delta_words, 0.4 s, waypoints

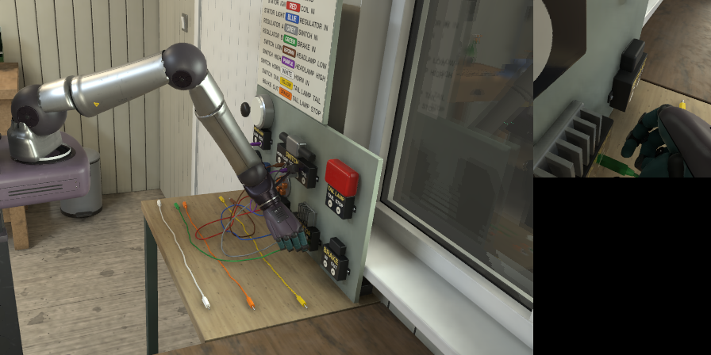R 138 694 1185, 37 90 23, 44 5 -90, 13, tips 19 26 106, 18 64 108, 6 44 73, -10 41 62, -22 40 57. Base. Camera 742, 3 39 92, 100 -7 0

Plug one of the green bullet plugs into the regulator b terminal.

R left 19 up 14 near 5 tipaway 0 open 11t499493500i499507499m500500501r500500503l500500502 B500500500
